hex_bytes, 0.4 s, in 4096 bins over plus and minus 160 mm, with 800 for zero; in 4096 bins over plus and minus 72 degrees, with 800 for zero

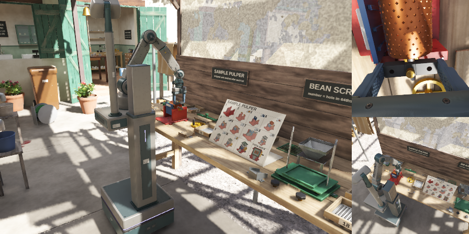R 28 493 1900, 1 100 0, 82 -1 57, 80. Base. Camera 652, 0 31 95, 100 0 0

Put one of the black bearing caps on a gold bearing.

80880C8958018007FB5DD800800800
